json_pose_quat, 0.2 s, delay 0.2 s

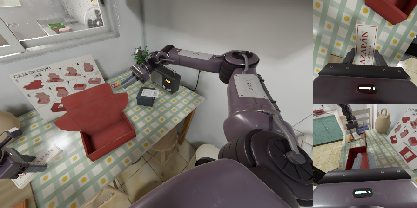R 594 -175 251, 0 94 -35, 100 -2 -5, 20. L 500 256 106, 12 -23 -97, -89 -46 0, 57. Base. Camera 123 -46 591, 58 -39 -72, -56 -83 0
{"right": {"position": [0.594, -0.175, 0.251], "rotation": [0.413, -0.596, -0.565, -0.394], "gripper": 0.020}, "left": {"position": [0.500, 0.256, 0.106], "rotation": [0.068, 0.847, -0.516, 0.111], "gripper": 0.057}, "base": [0.000, 0.000, 0.000]}

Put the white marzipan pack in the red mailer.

{"right": {"position": [0.600, -0.172, 0.254], "rotation": [0.420, -0.576, -0.576, -0.401]}, "left": {"position": [0.496, 0.210, 0.111], "rotation": [0.087, 0.745, -0.654, 0.100], "gripper": 0.055}}
